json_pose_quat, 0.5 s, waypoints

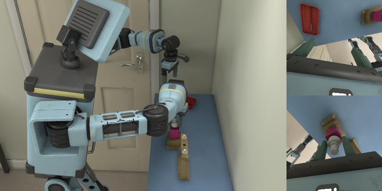R 470 80 975, 0 0 -100, 90 -44 0, 44. L 474 312 1085, 0 0 -100, -55 -83 0, 110. Base. Camera 278 -1108 1931, 3 83 -55, 100 -5 -3
{"right": {"position": [0.470, 0.080, 0.975], "rotation": [0.002, 0.848, 0.530, -0.001], "gripper": 0.044}, "left": {"position": [0.474, 0.312, 1.085], "rotation": [0.002, 0.957, -0.289, 0.000], "gripper": 0.110}, "base": [0.000, 0.000, 0.000]}

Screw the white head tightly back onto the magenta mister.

{"right": {"position": [0.470, 0.080, 0.974], "rotation": [0.002, 0.849, 0.528, -0.001], "gripper": 0.023}, "left": {"position": [0.473, 0.312, 1.085], "rotation": [0.002, 0.958, -0.287, 0.007]}, "base": [-0.001, 0.000, 0.000]}
